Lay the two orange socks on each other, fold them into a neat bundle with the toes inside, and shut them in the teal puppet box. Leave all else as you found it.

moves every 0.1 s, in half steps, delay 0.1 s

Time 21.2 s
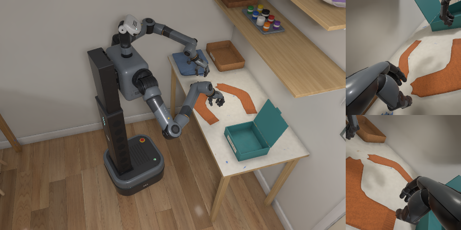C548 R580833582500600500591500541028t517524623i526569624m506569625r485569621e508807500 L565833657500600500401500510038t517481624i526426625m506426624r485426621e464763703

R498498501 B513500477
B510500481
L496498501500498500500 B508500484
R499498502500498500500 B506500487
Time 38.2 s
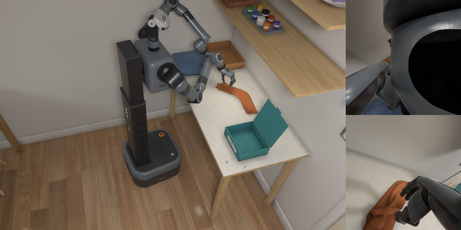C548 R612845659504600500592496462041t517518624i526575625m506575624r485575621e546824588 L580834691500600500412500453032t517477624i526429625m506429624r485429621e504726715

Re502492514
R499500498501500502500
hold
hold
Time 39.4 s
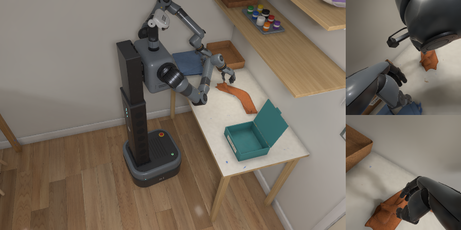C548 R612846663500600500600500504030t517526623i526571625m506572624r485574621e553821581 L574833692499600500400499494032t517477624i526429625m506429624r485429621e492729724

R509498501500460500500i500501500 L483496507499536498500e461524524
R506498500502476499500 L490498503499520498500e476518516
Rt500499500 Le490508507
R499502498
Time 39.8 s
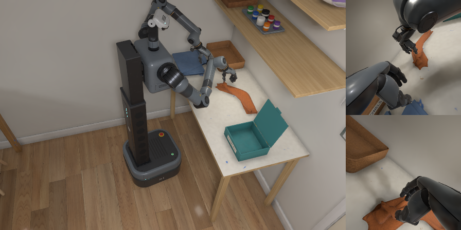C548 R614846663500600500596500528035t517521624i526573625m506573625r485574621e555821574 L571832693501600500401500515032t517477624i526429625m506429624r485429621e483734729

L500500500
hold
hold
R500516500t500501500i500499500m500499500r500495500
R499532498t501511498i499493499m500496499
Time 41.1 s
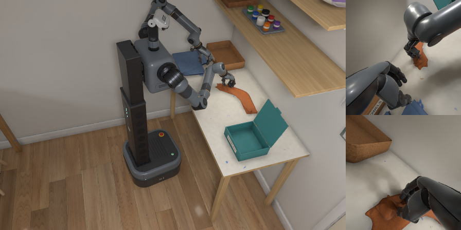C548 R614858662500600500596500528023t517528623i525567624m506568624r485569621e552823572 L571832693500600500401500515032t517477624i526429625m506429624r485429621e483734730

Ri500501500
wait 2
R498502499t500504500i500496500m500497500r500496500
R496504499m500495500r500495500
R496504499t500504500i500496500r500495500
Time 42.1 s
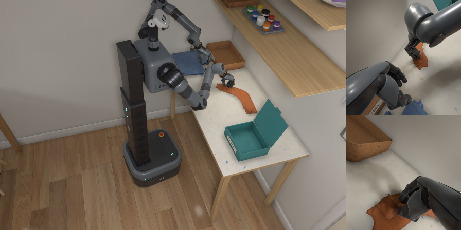C548 R613858662500600500596500528013t517532623i525561625m506560624r486561621e552824572 L571832693500600500401500515032t517477624i526429625m506429624r485429621e483734730

Ri500495500m500495500r500495500
Rt499504500i500495500m500495500r500495500
Rt499504500i499495500m500495500r500494500
Rt500504500i499495500m500495500r500494500
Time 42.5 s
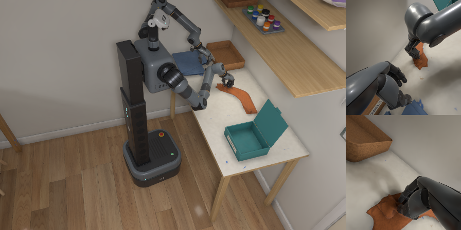C548 R613858662500600500596500528003t517536623i524555625m506555625r487555621e552824572 L571832693500600500401500515032t517477624i526429625m506429624r485429621e483734730

R500498500t500504500i499494500m500495500r501494500
R500486500499496498500t500505500i499494499m500495500
R502474499501490496500t500505500
R507464496502486493500t500506500
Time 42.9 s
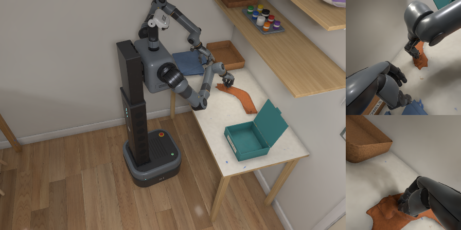C548 R613856662501600500595499530000t516538624i524550625m506550626r487548621e552824572 L571832693500600500401500515032t517477624i526429625m506429624r485429621e483734730

R511460495504484493500t501507499i500498499
R517460495504484493500t502520493i499489496m500493496
R519462494504484493500t505535483i498480491m500488493
R521466494502486493500t507544474i498475486m500484491e519486480
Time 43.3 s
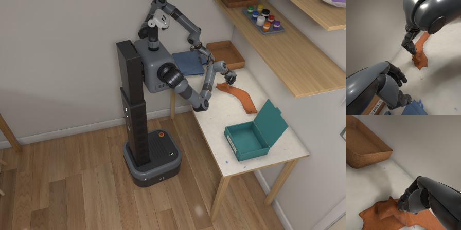C548 R616848661506600503591493541000t516540625i524549624m506550626r487548621e554822568 L571832693500600500401500515032t517477624i526429625m506429624r485429621e483734730

R519474494503488495500m500485491
R511488496
R504496499t509537477
Rt509537477
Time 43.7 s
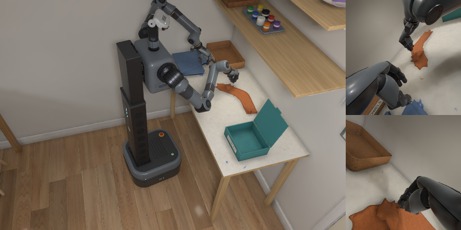C548 R619844660509599505588490547000t514546622i524549624m506550626r487548621e557820565 L571832693500600500401500515032t517477624i526429625m506429624r485429621e483734730

Rt503496501i500499500m500499498r500502500
Ri500502500m500501498r500504500
Ri500501500
Rt502509497i500495498m500498498
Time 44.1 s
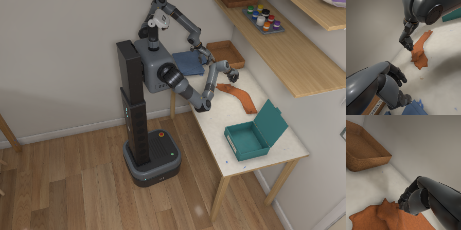C548 R619844660509599505588490547000t515542623i524551625m506551625r487550621e557820565 L571832693500600500401500515032t517477624i526429625m506429624r485429621e483734730

Rt504523490i499487494m500493496
Rt503519492i499489495m500494497
Rt503510496i499494497m500496498
Rt502504498i500497499m500498499
Rt501500500i500499500m500499500
Rt501501499i500499500
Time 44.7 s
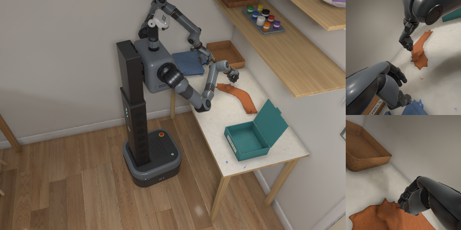C548 R619844660509599505588490547000t515544623i524552625m506552625r487552621e557820565 L571832693500600500401500515032t517477624i526429625m506429624r485429621e483734730

R501500502498496501500t501501499i500499500m500499500
R507506510497486503500t501494500i501506500m500506500r499506500
R514514519494474508500t500483501i502517501m500516501r499511500
R517520522491466511500t500477501i502521501m500520501r498522501
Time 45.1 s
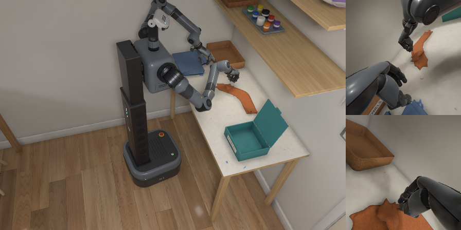C548 R620845662507600503584492553000t516540623i524555625m506555625r487555621e558819566 L571832693500600500401500515032t517477624i526429625m506429624r485429621e483734730

R517522522489462512500t500481500i502518500m500515500r498517500
R515526523489460512500i501509499m500509499r499510499
R513530521491460511500t501496500r500503499
R510532518491460513500t501499500i500500499
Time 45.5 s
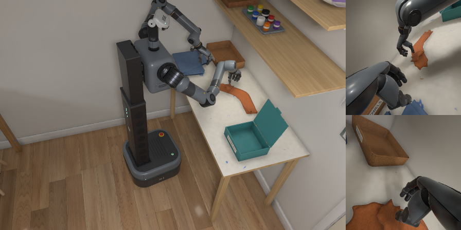C548 R623851667499600495566505575039t516519623i526575625m506573625r485573621e564813570 L571832693500600500401500515032t517477624i526429625m506429624r485429621e483734730

R509534514491462513500r500501500
R507536510492472509500t500501500
R504536507495484504500t500501500
R503532503498492501500
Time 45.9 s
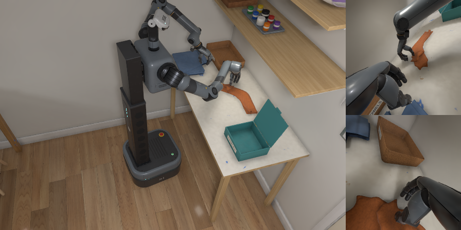C548 R625859669493599486545515588040t516519623i526574625m506575625r485574621e568807578 L571832694500600500401500515032t517477624i526429625m506429624r485429621e483734730

R502526501500498500500
R500522500
R498518499
R499518496
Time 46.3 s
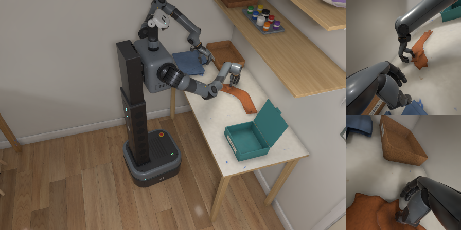C548 R625863670494599487543515589038t516519623i526573624m506573624r485574621e567807581 L571832693501600500401500515032t517477624i526429625m506429624r485429621e483734730

R499518496i500502501
hold
Rm500503501
Rt500503500i500500501m500498501r500497500
R496512493t500505501i500497501m500496501r500495500
R495508491t500504500
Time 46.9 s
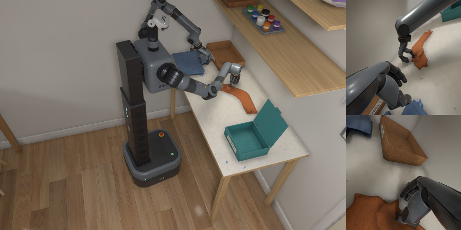C548 R626863670494599488543514589036t517519623i526571624m506572624r485574621e567807581 L571832693501600500401500515032t517477624i526429625m506429624r485429621e483734730

R495508489t500504500i500495500m500495500r500495500
R495508489t500505500i499494500m500494500r500495500 L500500500
R496508489i499494500m500494500r500495500
R496506489t500504500i499494500m500494500r500495500
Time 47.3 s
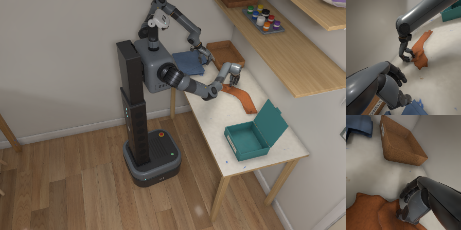C548 R625863670494599487543514589026t517525624i525568625m506566625r486567621e567807580 L571832694500600500401500515032t517477624i526429625m506429624r485429621e483734730

R496506489t500504500i499494500m500494500r500495500
R497506490t500505500i499494500m500494500r500495500
R497504490t500505500i499494500m500494500r500495500
R497504490t500505500i499493500m500494500r500495500
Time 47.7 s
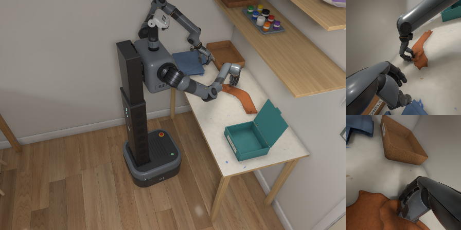C548 R624863668493599487543515589014t517530624i525561625m506559625r486561621e567808578 L571832694500600500401500515032t517477624i526429625m506429624r485429621e483734730

R497504490t500505500i499493500m500494500r500495500
R497502490t500505500i499493499m500494499r500495500
R497502490t500505500i499492499m500494499r500495500
R498500494t500505500r500495500
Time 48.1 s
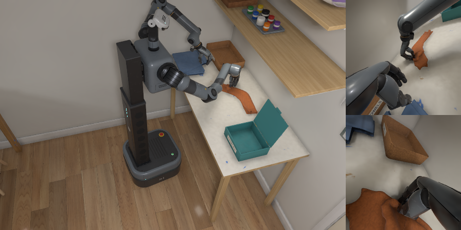C548 R624863667493599486543515589000t517536624i524554625m506551625r487555621e567809577 L571832693500600500401500515032t517477624i526429625m506429624r485429621e483734730

R499500496t500506500r500495500
Rt500508499i500497499r500496500
Rt501513496i499491497m500497499
R499500498t504529487i498481492m500492496
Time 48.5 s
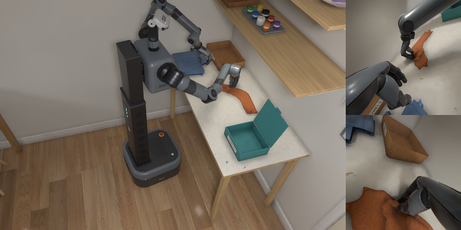C548 R623863666493599486543515589000t516538625i524553626m506548625r487549621e567809576 L571832693500600500401500515032t517477624i526429625m506429624r485429621e483734730

R499496498t507541477i498473487m500488493
R500490500500502500500t508541475i498471485m500489493
R498484501501514498500
R498478499503528495500
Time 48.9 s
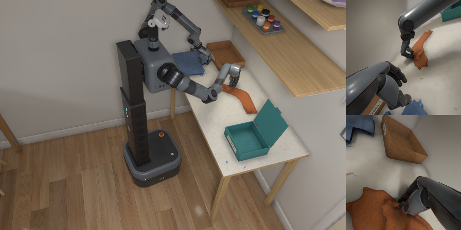C548 R623862666493599486544516588000t516542623i524553626m506546624r487548621e567809575 L571832693500600500401500515032t517477624i526429625m506429624r485429621e483734730

R495472497505538494500t507538477
R491468497506544492500
R486470494504548493500
R480472496504548493500
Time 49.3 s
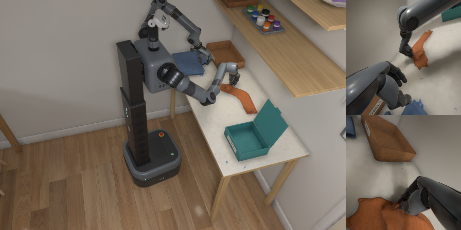C548 R622856665494600492566510574000t515544623i524552625m506547624r487548621e564813572 L571832693500600500401500515032t517477624i526429625m506429624r485429621e483734730

R475476495504546493500i498474486
R472482496504544493500
R474488496504540493500e482518501
R477492494505534494500
